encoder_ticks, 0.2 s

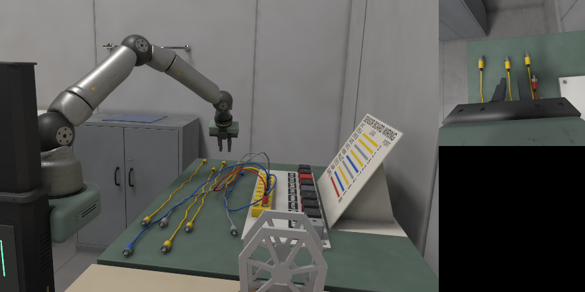R joints 24 47 -27 82 54 45 104, 602 -392 86, 45 0 -89, 0 -100 0, 24. Torso joints 520. Base. Camera -896 -620 413, 97 16 -21, 17 -98 3
2317,2583,1746,2977,2667,2565,3236,24,520,0,0,2048

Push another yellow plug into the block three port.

2339,2585,1800,3003,2740,2504,3169,24,520,0,0,2048
